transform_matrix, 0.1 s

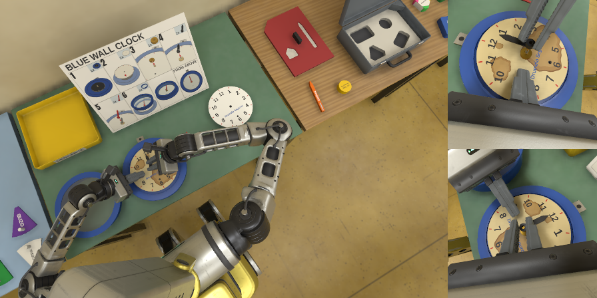R 390 -67 73, 27 65 -71, 93 -38 0, 13. L 392 -15 39, 0 -72 -70, -100 0 0, 0. Base. Camera 112 -181 961, 19 -14 -97, -59 -81 0
right matrix: 0.268 0.925 0.268 0.390 0.654 -0.379 0.655 -0.067 0.708 0.000 -0.707 0.073; gripper: 0.013
left matrix: -0.005 -1.000 0.000 0.392 -0.699 0.003 -0.715 -0.015 0.715 -0.004 -0.699 0.039; gripper: 0.000
base: 0.000 0.000 0.000

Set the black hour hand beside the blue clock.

right matrix: 0.269 0.925 0.268 0.391 0.654 -0.379 0.655 -0.066 0.708 -0.001 -0.707 0.080; gripper: 0.000
left matrix: -0.001 -1.000 -0.004 0.391 -0.706 0.003 -0.708 -0.014 0.708 0.002 -0.706 0.034
